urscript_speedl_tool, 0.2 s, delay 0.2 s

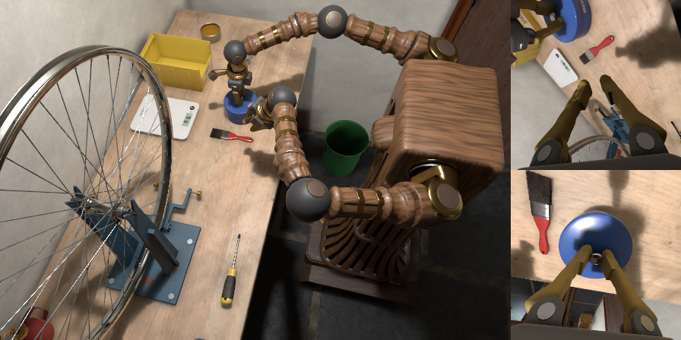R -80 1032 872, 1 100 0, 23 0 97, 15. L -36 935 687, -41 86 30, 70 51 -50, 16. Camera 1998, -2 87 49, 100 3 0

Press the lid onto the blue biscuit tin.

speedl(in_tool([-0.006, -0.001, 0.016, 0.02, 0.04, 0.01]), a=5) # right
rq_move(255) # right
speedl(in_tool([0.000, 0.000, 0.000, 0.00, 0.00, 0.00]), a=5) # left
rq_move(214) # left
